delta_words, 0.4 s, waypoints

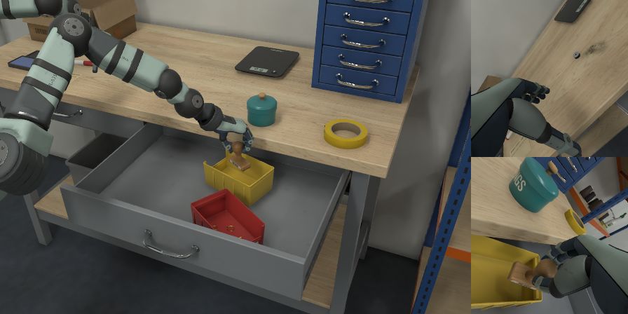R -3 698 1042, 13 99 7, 95 -14 28, 22, tips 13 22 104, 18 57 105, 3 57 105, -11 51 102. L -372 553 1262, 0 100 0, -41 0 -91, 81, tips 13 10 103, 18 -89 104, 3 -89 105, -11 -90 102. Camera 852, -1 57 82, 100 1 0

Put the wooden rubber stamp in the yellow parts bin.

R right 7 down 35 away 1 ccw 5 close 15t501511497i500492498m501496499r500500500 L right 0
